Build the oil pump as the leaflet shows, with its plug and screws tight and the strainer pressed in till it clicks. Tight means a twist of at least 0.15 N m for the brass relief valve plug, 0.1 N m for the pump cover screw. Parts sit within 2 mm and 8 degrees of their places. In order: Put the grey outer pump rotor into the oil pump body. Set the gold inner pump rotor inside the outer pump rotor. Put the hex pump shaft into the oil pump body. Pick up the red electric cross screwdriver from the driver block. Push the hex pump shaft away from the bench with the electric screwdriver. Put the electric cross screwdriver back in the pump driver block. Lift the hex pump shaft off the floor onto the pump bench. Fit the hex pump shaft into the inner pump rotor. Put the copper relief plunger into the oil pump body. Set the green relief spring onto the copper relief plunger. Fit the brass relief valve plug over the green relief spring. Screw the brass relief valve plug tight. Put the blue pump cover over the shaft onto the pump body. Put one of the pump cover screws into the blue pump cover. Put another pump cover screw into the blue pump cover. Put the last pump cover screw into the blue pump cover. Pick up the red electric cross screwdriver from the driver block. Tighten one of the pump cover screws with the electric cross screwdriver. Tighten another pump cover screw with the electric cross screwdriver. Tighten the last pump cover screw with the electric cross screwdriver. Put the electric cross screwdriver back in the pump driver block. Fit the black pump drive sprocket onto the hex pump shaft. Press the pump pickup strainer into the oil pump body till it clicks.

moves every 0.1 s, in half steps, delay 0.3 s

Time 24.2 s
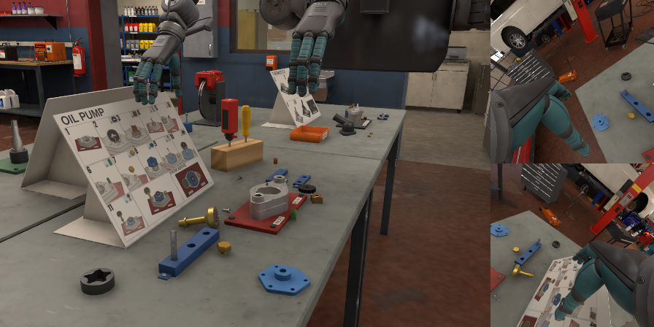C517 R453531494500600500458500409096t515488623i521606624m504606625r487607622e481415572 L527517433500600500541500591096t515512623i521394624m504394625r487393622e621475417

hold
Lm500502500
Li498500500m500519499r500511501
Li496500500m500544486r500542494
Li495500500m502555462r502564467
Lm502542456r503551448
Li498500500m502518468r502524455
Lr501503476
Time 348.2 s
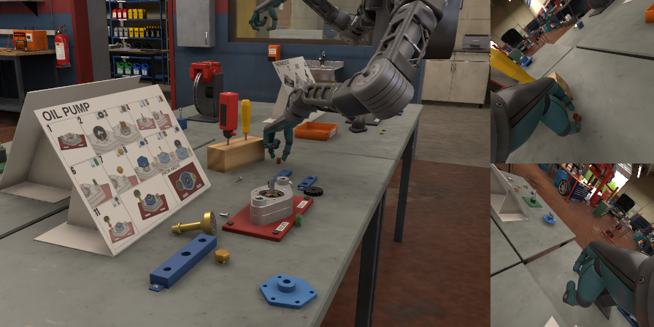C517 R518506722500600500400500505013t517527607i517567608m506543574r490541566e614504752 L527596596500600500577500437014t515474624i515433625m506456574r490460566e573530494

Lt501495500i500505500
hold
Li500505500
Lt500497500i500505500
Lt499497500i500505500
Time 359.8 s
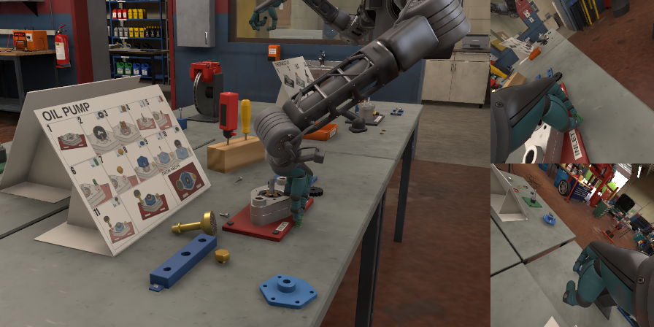C517 R518506722500600500400500505013t517527607i517567608m506543574r490541566e614504752 L530594479501600500459500409002t515467625i516444626m507456567r490459558e588496472

L486444572502482500500i501506498r500500501
L482458594502478500500m500500501
L478464606502476500500i501506498m500500501r500500502
L480470598500476500500
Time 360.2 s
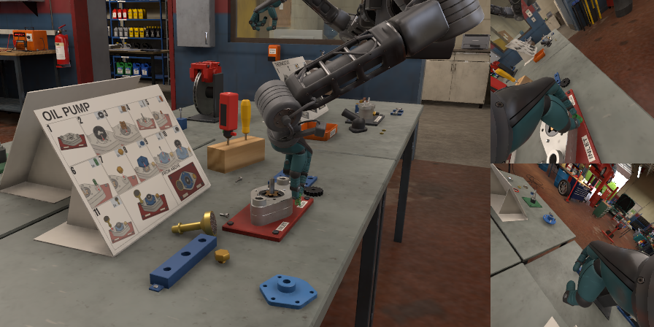C517 R518506722500600500400500505013t517527607i517567608m506543574r490541566e614504752 L529581483500600499462499408003t514468625i516444626m507456566r490458558e593489470

L482480584500480500500
L488494558502486500500i501507498
L494508532502492500500
L498516512
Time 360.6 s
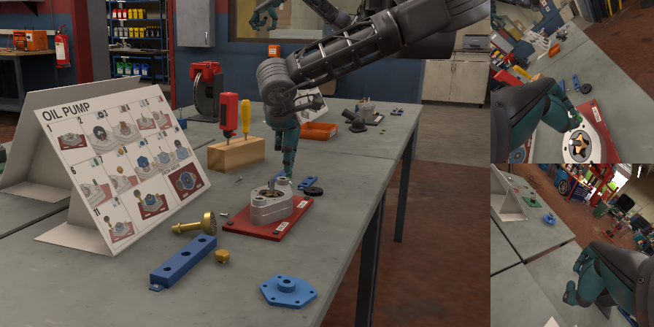C517 R518506722500600500400500505013t517527607i517567608m506543574r490541566e614504752 L525573502500600499477499403003t514468625i516443626m507456567r490458560e595486469

L500518502
L500512500i501506498m500500501
L500508498
hold
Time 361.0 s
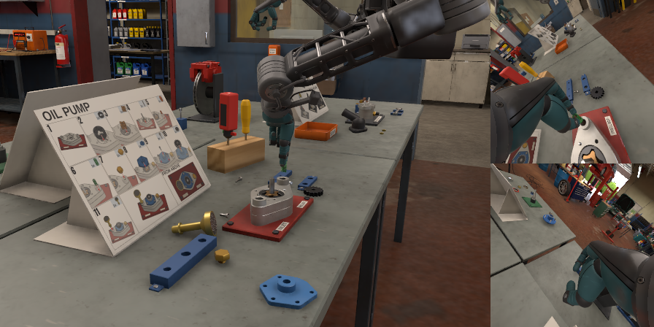C517 R518506722500600500400500505013t517527607i517567608m506543574r490541566e614504752 L524574510501600500484500401003t514467625i516443626m507456567r490458560e594487469

hold
hold
L500502500
L500506500
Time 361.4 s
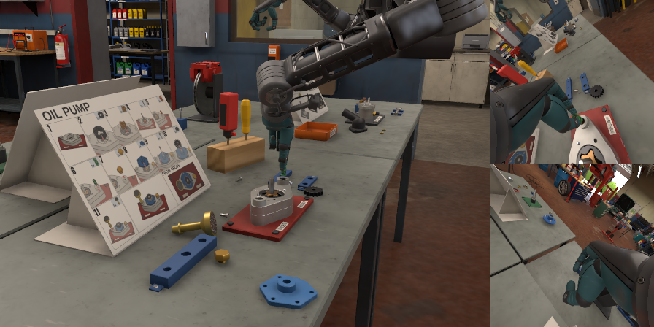C517 R518506722500600500400500505013t517527607i517567608m506543574r490541566e614504752 L524576510500600500484500401003t514467625i516443626m507456568r490458560e594488469

L500508500
L500510500
L500510498
L500510500
L500510500
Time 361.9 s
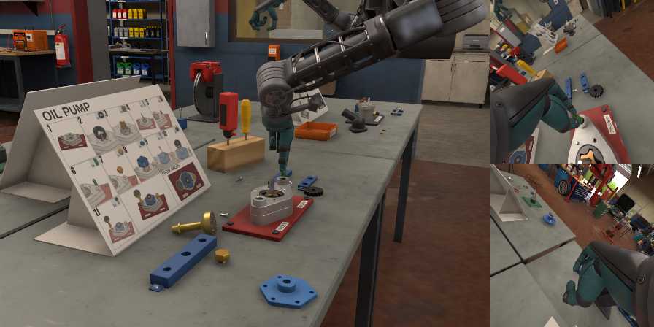C517 R518506722500600500400500505013t517527607i517567608m506543574r490541566e614504752 L524577510500600500484500401003t514467625i516443626m507456568r490458560e593488469

L500510500
L500510500
L500510500
L500508500
